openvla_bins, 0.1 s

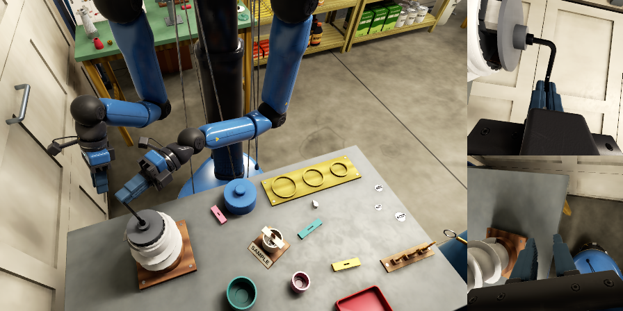R -377 84 773, -10 87 48, -62 -43 65, 27. L -259 98 645, -65 62 -44, -4 -61 -79, 6. Base. Camera 1620, -3 -60 -80

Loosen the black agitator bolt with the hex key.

128 128 128 128 128 128 74 126 129 127 128 123 121 0 128 128 128
